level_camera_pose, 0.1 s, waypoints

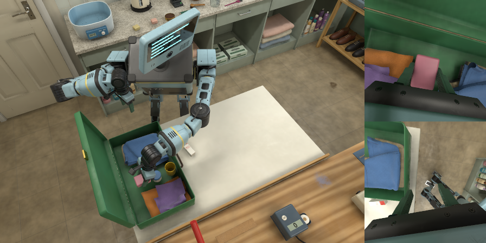R -323 1037 849, 0 100 -1, -71 0 71, 64. L -232 1160 485, -33 93 -16, -43 0 90, 53. Base. Camera 1240, -2 81 58, 100 3 0
R419759462500600499429500571064 L442790371467593484457500590053 B500500500

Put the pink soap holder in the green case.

R419759462500600499429501571064 L441798371467593484457500590048
